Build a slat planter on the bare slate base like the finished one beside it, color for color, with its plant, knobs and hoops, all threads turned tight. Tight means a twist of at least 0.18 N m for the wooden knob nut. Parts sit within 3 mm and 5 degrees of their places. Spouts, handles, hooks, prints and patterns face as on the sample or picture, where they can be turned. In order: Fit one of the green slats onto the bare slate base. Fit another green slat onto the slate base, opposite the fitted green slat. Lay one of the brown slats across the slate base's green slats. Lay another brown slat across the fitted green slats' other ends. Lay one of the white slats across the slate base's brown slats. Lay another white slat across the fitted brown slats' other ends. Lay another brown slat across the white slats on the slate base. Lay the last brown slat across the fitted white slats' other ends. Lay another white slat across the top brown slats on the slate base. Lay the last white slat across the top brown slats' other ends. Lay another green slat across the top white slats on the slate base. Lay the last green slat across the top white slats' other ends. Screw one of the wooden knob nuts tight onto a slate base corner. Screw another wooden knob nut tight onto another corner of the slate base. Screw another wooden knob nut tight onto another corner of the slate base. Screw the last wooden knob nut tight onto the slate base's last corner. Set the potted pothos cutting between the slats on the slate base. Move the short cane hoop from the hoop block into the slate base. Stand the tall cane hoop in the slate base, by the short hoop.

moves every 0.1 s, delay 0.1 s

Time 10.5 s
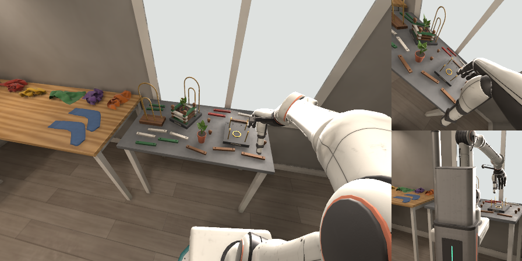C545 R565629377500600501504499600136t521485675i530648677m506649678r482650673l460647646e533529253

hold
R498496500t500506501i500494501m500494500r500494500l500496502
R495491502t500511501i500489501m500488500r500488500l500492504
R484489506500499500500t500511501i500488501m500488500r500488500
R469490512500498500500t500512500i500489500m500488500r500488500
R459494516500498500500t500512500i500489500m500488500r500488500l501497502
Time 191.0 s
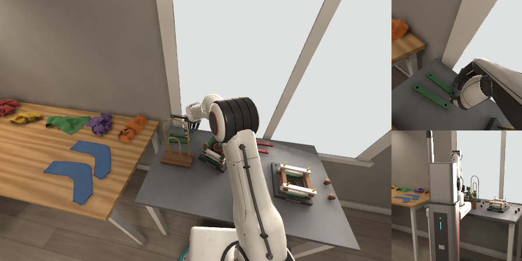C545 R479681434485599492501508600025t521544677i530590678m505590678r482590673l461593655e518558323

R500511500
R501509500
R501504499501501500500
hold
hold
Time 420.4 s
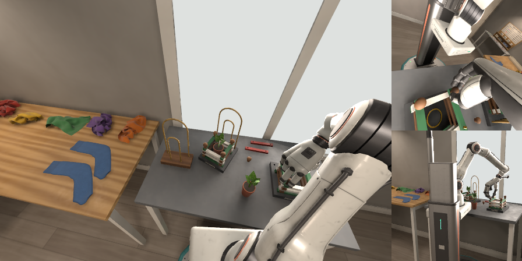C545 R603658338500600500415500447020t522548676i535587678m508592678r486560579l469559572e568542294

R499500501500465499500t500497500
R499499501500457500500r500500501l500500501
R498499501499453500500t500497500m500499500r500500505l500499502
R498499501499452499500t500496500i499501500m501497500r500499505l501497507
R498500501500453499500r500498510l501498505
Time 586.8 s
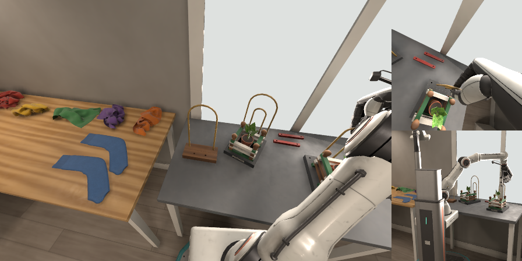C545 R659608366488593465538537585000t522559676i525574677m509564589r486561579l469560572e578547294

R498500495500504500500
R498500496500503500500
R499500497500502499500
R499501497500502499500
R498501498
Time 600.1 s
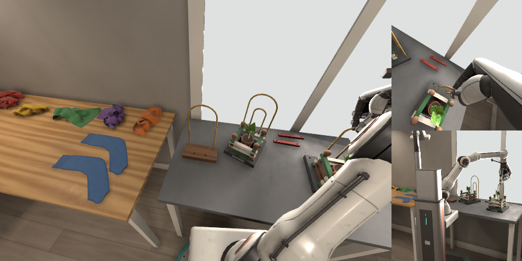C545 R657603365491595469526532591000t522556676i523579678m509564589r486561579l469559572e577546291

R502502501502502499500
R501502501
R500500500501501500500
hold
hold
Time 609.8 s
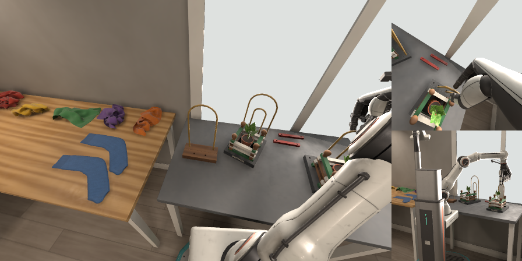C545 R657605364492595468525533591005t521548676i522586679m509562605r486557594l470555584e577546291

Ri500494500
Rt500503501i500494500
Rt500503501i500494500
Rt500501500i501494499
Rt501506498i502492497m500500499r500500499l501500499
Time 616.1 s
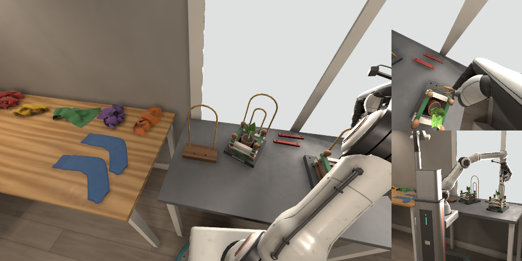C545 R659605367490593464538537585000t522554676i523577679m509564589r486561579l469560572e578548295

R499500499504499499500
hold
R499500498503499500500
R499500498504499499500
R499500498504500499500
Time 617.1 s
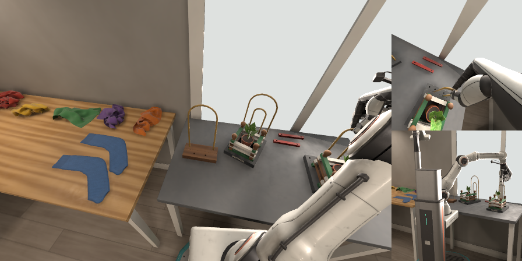C545 R659606367492596474537527589000t522555676i523577679m509564589r486561579l469560572e575544290

hold
hold
hold
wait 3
R499498499t500512496i502484494
R499496499i503484494r499501500
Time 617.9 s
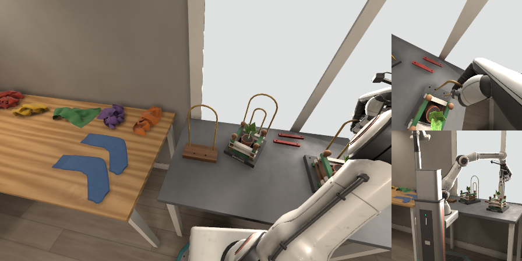C545 R659606367492596474536527589000t523558675i524573678m509564589r486561579l469560572e575544290

R499495499
R499495500
R499496500
hold
hold
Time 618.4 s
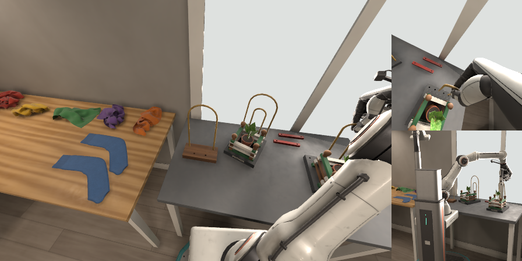C545 R659605367492596474536527589000t522557675i525573678m509564589r485561580l469560572e575544290

hold
hold
hold
hold
hold
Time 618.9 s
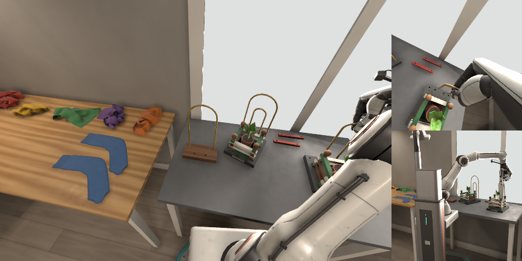C545 R659605367492596474536527589000t522557675i525573678m509564589r485561580l469560572e575544290

hold
hold
hold
R498500499
R497501499
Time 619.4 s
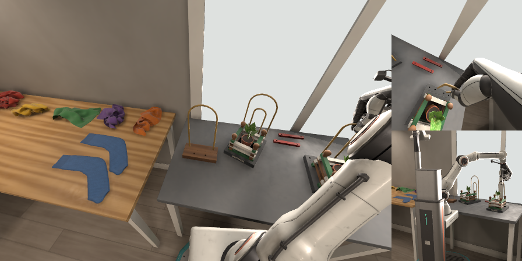C545 R659605367492596474536527589000t522557675i525573678m509564589r485561580l469560572e575544290

R497501499
R496501499
R496502499500499500500
R496502499
R496502499
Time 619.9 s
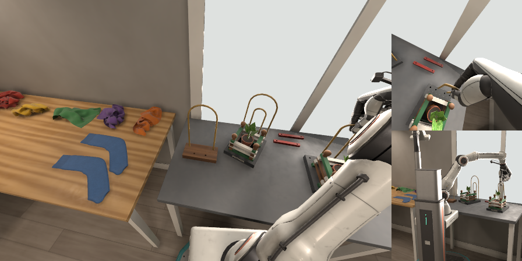C545 R658606367492596474536527589000t522557675i525573678m509564589r485561580l469560572e574543289

R496502500
R496503500
R496503499
R496502499500499500500
R497502499
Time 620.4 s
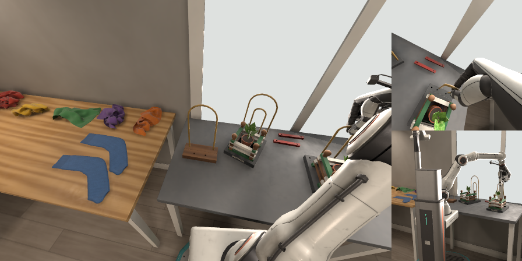C545 R656608367492596474536527589000t522557675i525573678m509564589r485561580l469560572e572542289

R497502499
R496502499
R496501500
hold
R498500499
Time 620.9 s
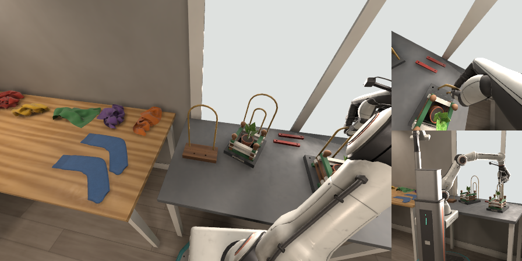C545 R655610367492596474535527590000t522557675i525573678m509564589r485561580l469560572e572542289

hold
hold
hold
hold
hold
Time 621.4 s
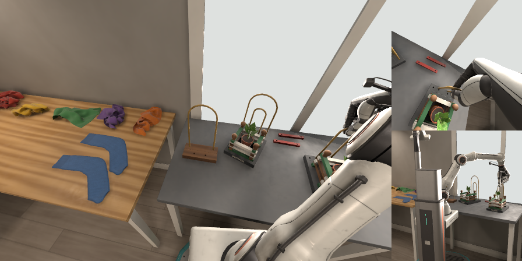C545 R654610367492596474535527590000t522557675i525573678m509564589r485561580l469560572e571541288

hold
hold
hold
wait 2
R499498499
R499497499
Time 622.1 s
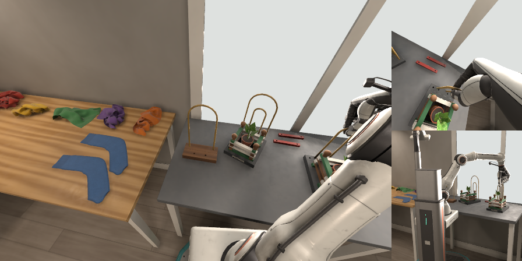C545 R654610367492596474535527590000t522557675i525573678m509564589r485561580l469560572e571542288

R499496499
R499496499
R500496499
R501497499
R501498498
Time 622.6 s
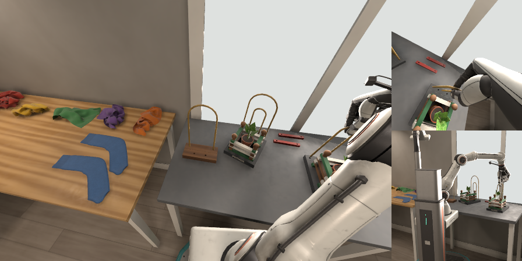C545 R655609367493596474535527590000t522557675i525573678m509564589r485561580l469560572e571542288

R502498497
R502498497
R502499498
R502499498
R502499498
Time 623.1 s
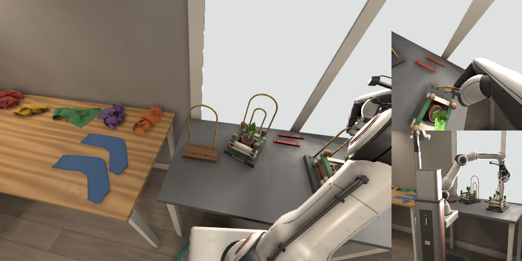C545 R656608366492596474535527590000t522557675i525573678m509564589r485561580l469560572e572542288

R502499498
R501499498
hold
hold
hold
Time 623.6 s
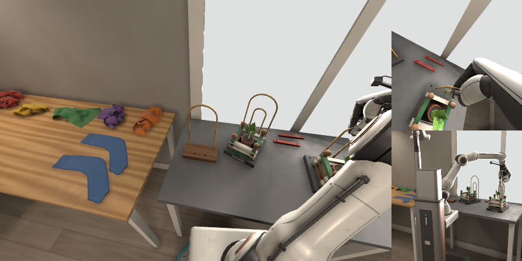C545 R657608366492596474535527590000t522557675i525573678m509564589r485561580l469560572e573542288

hold
hold
hold
hold
hold
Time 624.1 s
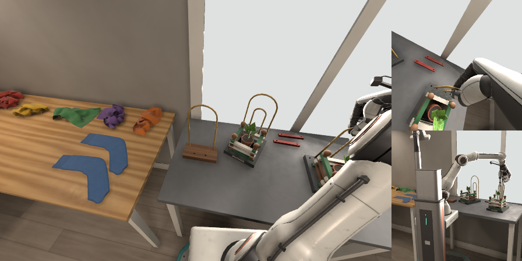C545 R657608366492596474535527590000t522557675i525573678m509564589r485561580l469560572e573542288

hold
hold
hold
hold
R500499499
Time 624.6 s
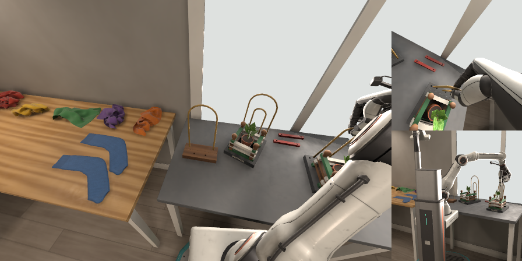C545 R657608366492596474535527590000t522557675i525573678m509564589r485561580l469560572e573542288

hold
R501499498500502500500
R501500498
R501500498500502499500
R501500498500503499500
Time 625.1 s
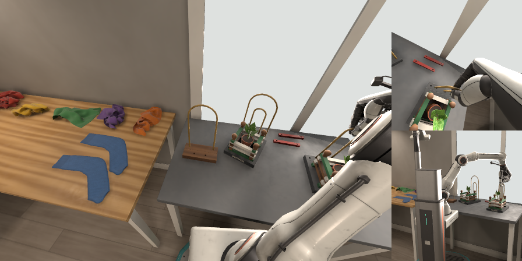C545 R658609365492596474537527589000t522557675i525573678m509564589r485561580l469560572e573543289

R501499498500503500500
R502500497500503500500
hold
R501499498500502500500
R501499498500502500500
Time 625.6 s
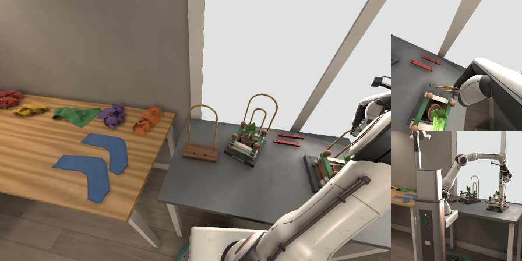C545 R659609365491596474541527587000t522557675i525573678m509564589r485561580l469560572e573542288

hold
R499500499500501500500
R499499499
hold
hold
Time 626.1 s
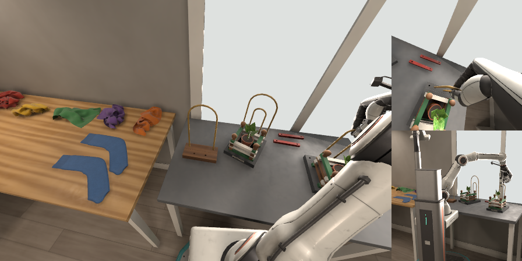C545 R660609364490596474543528586000t522557675i525573678m509564589r485561580l469560572e573542288

hold
hold
hold
hold
hold
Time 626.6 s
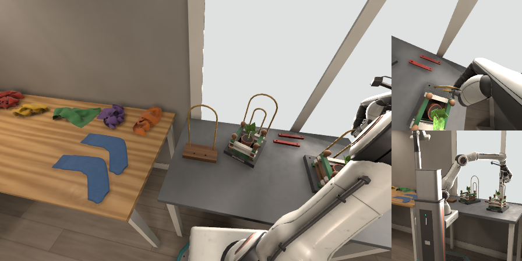C545 R660609364490596474543527586000t522557675i525573678m509564589r485561580l469560572e573542288

hold
R500499499
hold
R501498499
R501498499
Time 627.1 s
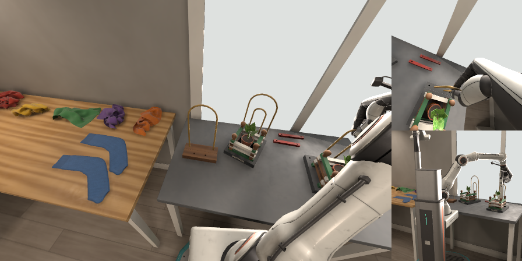C545 R660609364490596474543528586000t522557675i525573678m509564589r485561580l469560572e574543288

R501499499
R501499499
R500498499
hold
hold
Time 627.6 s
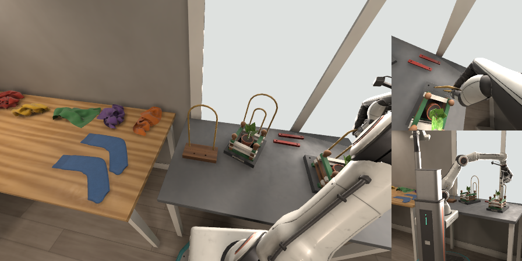C545 R661609364490596474543528586000t522557675i525573678m509564589r485561580l469560572e574543289

hold
hold
hold
hold
hold
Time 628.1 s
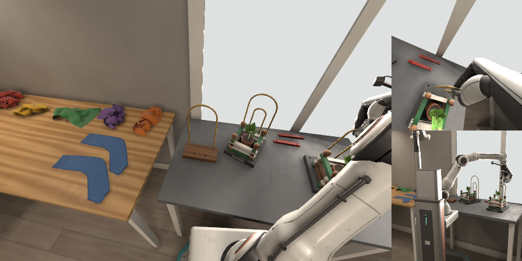C545 R661609364490596474543528586000t522557675i525573678m509564589r485561580l469560572e574543288

hold
hold
R500499499
hold
R500500498
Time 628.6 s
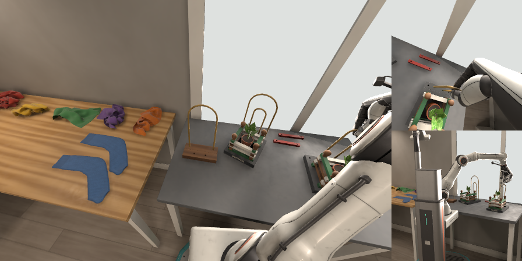C545 R661609364490596474543527586000t522557675i525573678m509564589r485561580l469560572e574543288

hold
R499500499
R499500499
R499501499
hold
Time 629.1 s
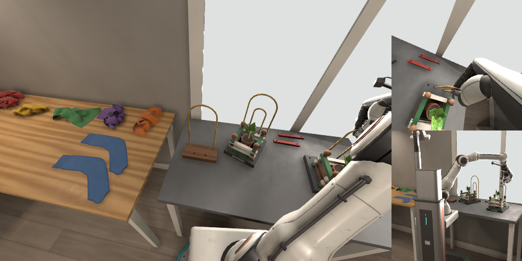C545 R661610364490596474543528586000t522557675i525573678m509564589r485561580l469560572e574543288

R499501500
hold
R499501499
R499501499
R499501499
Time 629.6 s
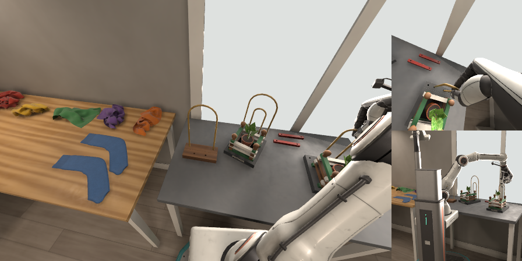C545 R661611364490596474543528586000t522557675i525573678m509564589r485561580l469560572e574543288

R498501500t501513496
R497502500
R497501500
R497501500i502484494
R496500500
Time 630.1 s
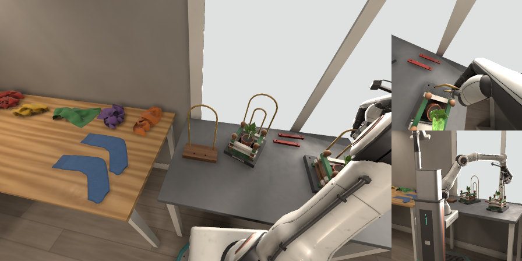C545 R661612364490596474543528586000t522557675i525573678m509564589r485561580l469560572e574543288

R496500500t500510497i501487495m500501499r500501498l500500499
R496500500t500502499i500495498m500501496r500501497l499501497
Rt500499500i500499500m499500500r500500499l500500499
Rt500499500m500498504r500499503l501498503
Rm500498507r501498506l502497505
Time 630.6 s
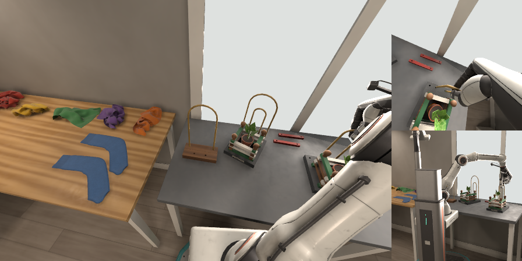C545 R659612365490596474543528586000t522555676i524574678m509565587r486561578l468560571e573542288

Rm500499506r501498505l502498505
Ri500498499m500499505r500499504l501499504
hold
hold
Rm500500501
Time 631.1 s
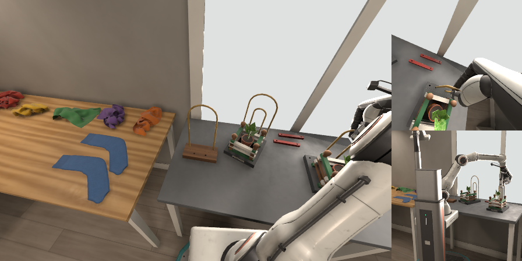C545 R659612365490596474543528586000t522555676i524573678m509562596r486559585l469557577e573542288

Rr500499501
Rt500502499
R499498499
R499496499i500497499l501500500
R499496499t500502500
R499496499
hold
R499497499
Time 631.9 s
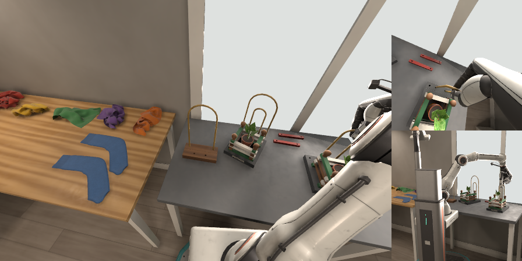C545 R659611364490596474543527586000t521555676i524573678m509562596r486558586l470557578e573542288

hold
R499498500
R499498500
hold
R499498499
hold
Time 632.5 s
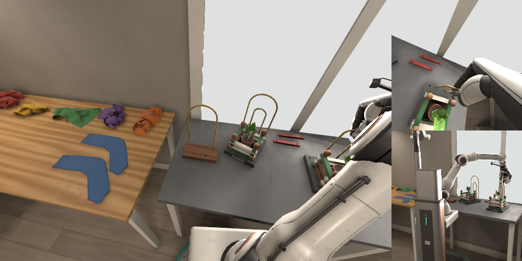C545 R659610365490596474543528586000t521555676i524573678m509562596r486558586l470557578e573542288

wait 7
R499498499
R499497499
R499496499
R499496500
R499497500
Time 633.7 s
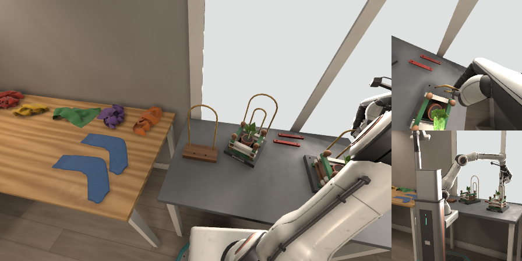C545 R659610364490596474543527586000t521555676i524573678m509562596r486558586l470557577e573542288

R499498499t500505499i501494498m500500501l501500501
R498498499t501511497i502488496m500500499r500500499l501500500
Rt502516495i503483494m500501497r500501497l500501498
Rm500500496r500501496l500501497
R499499499m500500496r500501496l500501497
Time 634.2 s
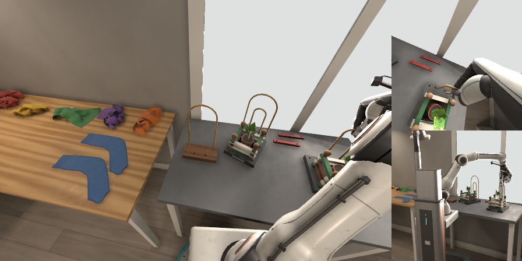C545 R659609365490596474543527586000t521557676i524572678m509563595r486559584l470558576e573542288

Rt502516495i503483494m500501496r499501497l500501497
Rr499501497
Ri503483493m500501498r499502498
Rt502518494i503482493
Rr500501499
